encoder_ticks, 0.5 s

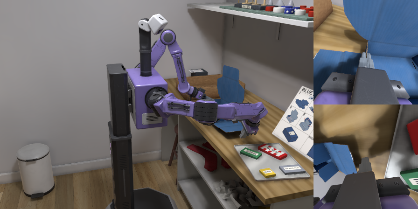R joints 121 66 48 97 -28 -77 36, 502 -288 34, 0 50 -87, 1 -87 -50, 0. L joints 151 -3 13 138 -9 58 -13, 512 152 65, 87 -14 -47, -9 -99 13, 2. Torso joints 645. Base. Camera -260 -1583 778, 21 91 -37, 97 -23 -1
3419,2803,2598,3153,1731,1169,2459,0,3770,2015,2196,3621,1947,2704,1900,2,645,0,0,2048

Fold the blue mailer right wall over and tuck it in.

3415,2779,2598,3164,1725,1197,2471,0,3761,2016,2195,3612,1950,2695,1903,0,645,0,0,2048
